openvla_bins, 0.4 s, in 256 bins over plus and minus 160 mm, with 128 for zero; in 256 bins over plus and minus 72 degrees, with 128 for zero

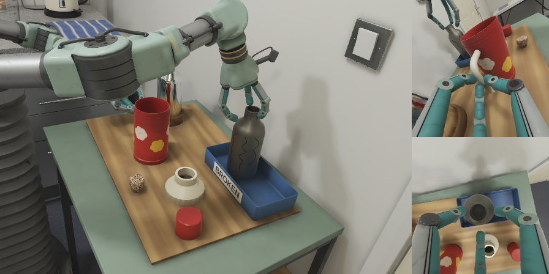R 104 -67 871, 27 74 62, -18 67 -72, 59, tips 0 -38 147, 32 19 146, -32 19 147. L -197 -83 1040, 74 61 -29, -59 38 -71, 12, tips 0 15 146, 15 -8 145, -8 -7 145. Base. Camera 622, 11 -83 -54

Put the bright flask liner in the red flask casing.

118 92 124 129 125 126 107 128 128 128 128 128 128 128 128 128 128 128 128 128 128 128 0 128 128 128 128 128 128 128 128 128 128 128 128
